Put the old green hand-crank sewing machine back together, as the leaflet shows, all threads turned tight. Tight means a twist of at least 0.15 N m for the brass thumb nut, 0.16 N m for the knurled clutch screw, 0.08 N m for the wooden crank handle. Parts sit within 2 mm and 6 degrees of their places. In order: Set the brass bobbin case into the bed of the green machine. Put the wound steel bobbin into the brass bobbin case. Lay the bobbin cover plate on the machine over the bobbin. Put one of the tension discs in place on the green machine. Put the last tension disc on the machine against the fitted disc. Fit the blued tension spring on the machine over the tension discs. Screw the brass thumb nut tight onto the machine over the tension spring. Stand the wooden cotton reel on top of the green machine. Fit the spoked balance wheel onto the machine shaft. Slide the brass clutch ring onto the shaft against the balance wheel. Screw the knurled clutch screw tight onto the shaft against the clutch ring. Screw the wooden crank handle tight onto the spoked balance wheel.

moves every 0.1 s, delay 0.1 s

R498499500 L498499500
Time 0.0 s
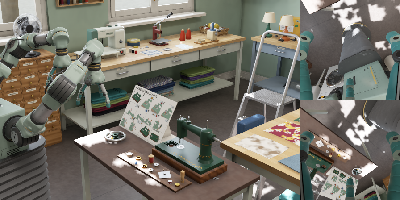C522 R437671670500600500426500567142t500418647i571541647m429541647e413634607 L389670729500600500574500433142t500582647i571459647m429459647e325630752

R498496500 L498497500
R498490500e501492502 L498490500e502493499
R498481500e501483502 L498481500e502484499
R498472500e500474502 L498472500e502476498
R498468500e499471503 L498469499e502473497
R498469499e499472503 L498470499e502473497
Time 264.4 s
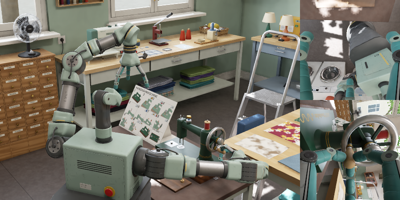C522 R591751695438500579555428543015t500483632i513507632m486508632e594719595 L476655684500600500594500465142t500582647i571459647m429459647e415626667

R499499499457500553500e500491510
R499499499457500553500
R499499499457500553500
R499499499459500551500m506493495
R499498499471500536500
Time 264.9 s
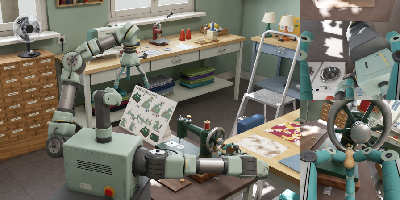C522 R591752696438500579576524560015t500483632i513507632m487508632e595715597 L476655684500600500594500465142t500582647i571459647m429459647e415626667

R499498499
Rt500504498i494498496m505495496
Ri495499497m504495497
Rm504496497
Rt500503499i497499498m503497498
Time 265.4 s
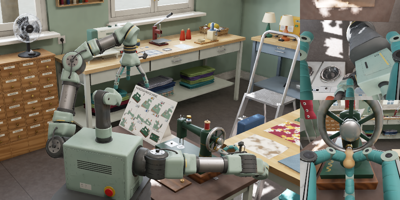C522 R591752696438500579567552553016t500482632i513507632m486507632e595714598 L476655684500600500594500465142t500582647i571459647m429459647e414626667

Rt500501499i499499499m501499499
R499498499501500499500t500499500i501500500m500501500
Rt500498500i502501500m499501500
R498498499504500495500t500497500i503502500m497501500
R498498499516500480500t500496500i504502500m496502500
R498498499531500462500t500495500i506503500m495503500
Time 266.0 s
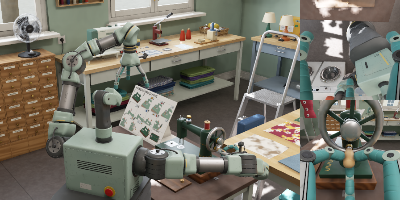C522 R591752695438500579569547554021t500480632i515508632m484509633e595714598 L476655684500600500594500465142t500582647i571459647m429459647e414626667

R498498499541500449500t500497500i505503500
R499498500545500444500
R499498500546500442500m499501500
R499498499547500442500e499508499
R498498499547500442500
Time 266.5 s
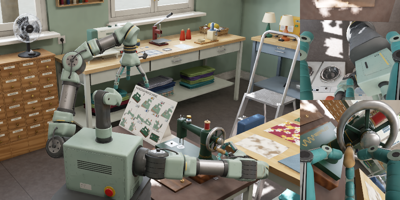C522 R591752696438500579569452554031t500476632i521512632m479511633e595718596 L476655684500600500594500465142t500582647i571459647m429459647e414626667

R498498499547500442500
R498498499547500442500
R499498499547500443500
R499498499546500443500
R499498500546500443500
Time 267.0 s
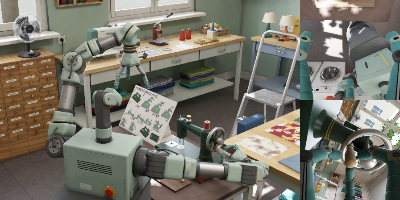C522 R591752695438500579496400497032t500476632i521512632m479512633e594722594 L476655684500600500594500465142t500582647i571459647m429459647e414626667

R498498499546500442500e499507501
R498498499547500442500
R498498499547500442500
R499499499547500443500
R499499499547500443500
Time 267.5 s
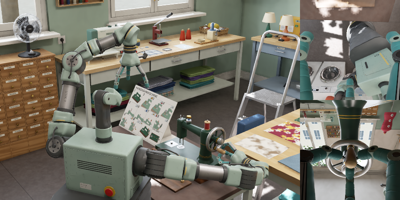C522 R591752695438500579428461443032t500476632i521512632m479512633e594725592 L476655684500600500594500465142t500582647i571459647m429459647e414626667

R498498499547500443500
R498498500547500442500
R498498500547501442500e498507500
R498498500546501443500
R498498499546500443500
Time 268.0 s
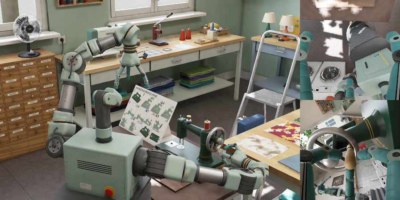C522 R591752696438500579436557449032t500476632i521512632m479512633e593729591 L476655684500600500594500465142t500582647i571459647m429459647e414626667

R499498499546500442500
R499498499547500442500
R499498499547500442500
R498498499544500446500
R498498499531500462500
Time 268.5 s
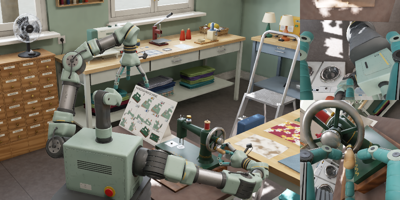C522 R591752696438500579521596516032t500476632i521512632m479512633e592733591 L476655684500600500594500465142t500582647i571459647m429459647e414626667

hold
hold
R499499499501500499500
hold
hold
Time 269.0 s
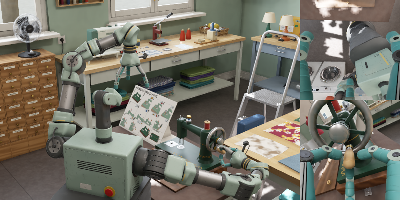C522 R591752695438500579544583534032t500476632i521512632m479512633e591735590 L476655684500600500594500465142t500582647i571459647m429459647e414626667

Rt500505500i497499500m504498500
Ri491496500m505498500
Rt500505500i494497500
Rt500504500m505497500
Ri497498500m504497500
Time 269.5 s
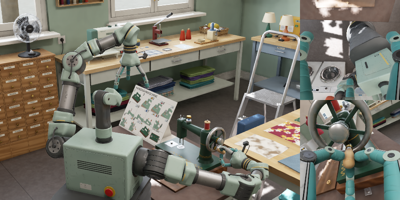C522 R591752695438500579544583534021t500481632i515509632m484510633e591735590 L476655684500600500594500465142t500582647i571459647m429459647e414626667

Rt500499500i499499500m501499499
Rt500500498i497498498m503498497
Rt500503497i495497496m505496495
R498498500498500502500t500503498m505497496
R498497499486500517500t500504499i495497498m505497497
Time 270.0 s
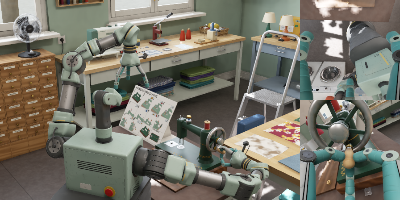C522 R591752696438500579544583534017t500482631i513507631m486508632e591735590 L476655684500600500594500465142t500582647i571459647m429459647e414626667

R499497499472500535500e502491503
R499497499461500548500
R499497499458500552500m505496497
R498498499457500553500t500504498i495497496m506495496
R498497499457500553500i494496496m507494496
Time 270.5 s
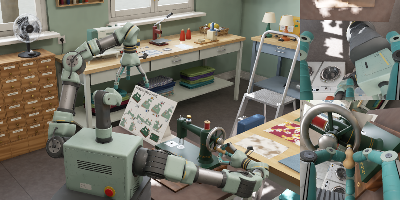C522 R591752696438500579488599491016t500483632i513507632m486509632e592732591 L476655684500600500594500465142t500582647i571459647m429459647e414626667

R498497499457500554500t500504497m507494495
R499497500457500554500
R499497500457500554500
R499497500456500553500
R498497499456500553500i493497496e503488506
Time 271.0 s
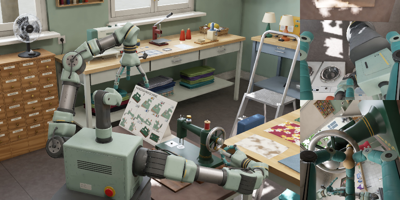C522 R591752696439499579426537443016t500483632i513507632m486509632e593729591 L476655684500600500594500465142t500582647i571459647m429459647e414626667

R498497499457500553500
R499498499457500554500
R499498499457500554500
R499498499457500553500
R499498499457500553500
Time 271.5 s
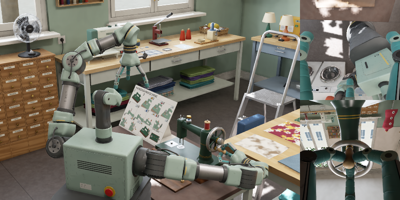C522 R591752696439500579438438452016t500482632i513507632m486508632e594725592 L476655684500600500594500465142t500582647i571459647m429459647e414626667

R499499499457500553500m506494496
R498499499456500554500
R498499499456500554500
R498499499457499554500e500492509
R499499499457500553500
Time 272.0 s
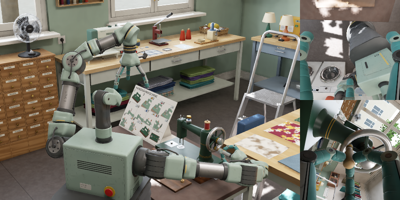C522 R591751696439500579511401509016t500482631i512507632m486508632e594722593 L476655684500600500594500465142t500582647i571459647m429459647e414626667

R499500500457500553500
R499500499456500553500
R499500499457500554500
R499500499457500554500
R499500499457500554500
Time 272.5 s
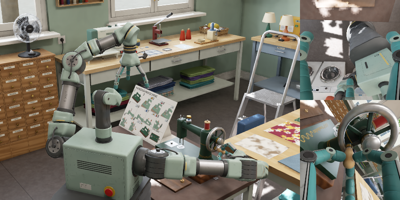C522 R591751696439500579573462557016t500482631i513507632m486508632e595718595 L476655684500600500594500465142t500582647i571459647m429459647e415626667

R499499499457500553500e500491511
R499499499459500550500
R498499499471500536500
hold
hold
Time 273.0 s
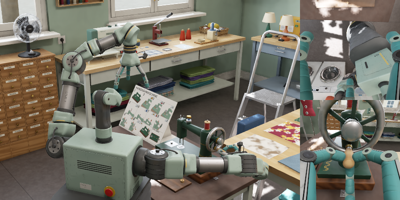C522 R591752696439500579569549553016t500482632i512506632m486508632e595714598 L476655684500600500594500465142t500582647i571459647m429459647e415626667

R499498499t500503499i496499498m503495497
hold
Ri497499499m503496498
Rt500501499i499500499m502499499
R498498499501500499500t500500499i501500500m500501500
Rt500498500i502501500m499501500
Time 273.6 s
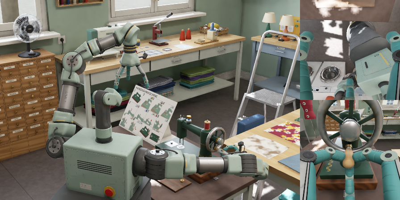C522 R591752696439500579568551553016t500481632i513507632m485507633e595714598 L476655684500600500594500465142t500582647i571459647m429459647e415626667

R498498499503500495500t500497500i503502500m497502500
R498498499516500480500t500496500i504502500m496502500
R498498499530500463500t500495500i506504500m495503500
R499498499540500450500t500498500
R499498499544500446500
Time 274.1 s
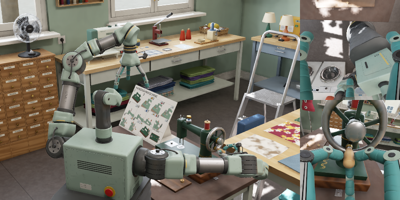C522 R591752696439500579576527559026t500477632i517509632m482510633e595715597 L476655684500600500594500465142t500582647i571459647m429459647e414626667

R499498500545500444500
R498498500545500444500
R499498500545500444500
R498498499545500444500e499507500
R499498499545500444500
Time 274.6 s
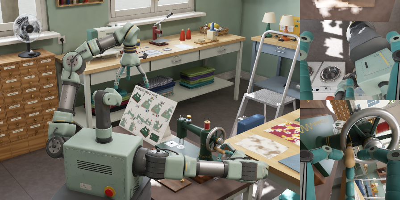C522 R591752696439500579555429543031t500476632i520511632m479512633e594719595 L476655684500600500594500465142t500582647i571459647m429459647e414626667

R498498499545500444500
R499499499545500444500
R499499499545500444500
R499498499545500445500
R498498499545500445500
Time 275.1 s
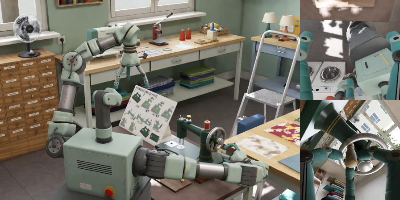C522 R591752696438500579476405481031t500476632i520512632m479512633e594723593 L476655684500600500594500465142t500582647i571459647m429459647e414626667

R498498499545500444500
R498498499545500444500e498507500
R498498499545500444500
R498498500543500448500
R499498500530500463500
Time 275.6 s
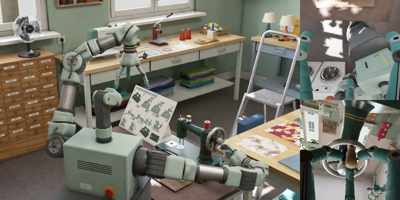C522 R591752696438500579423482439031t500476632i520512632m479512633e593726592 L476655684500600500594500465142t500582647i571459647m429459647e414626667

hold
R499498499505500494500
hold
hold
R498498499
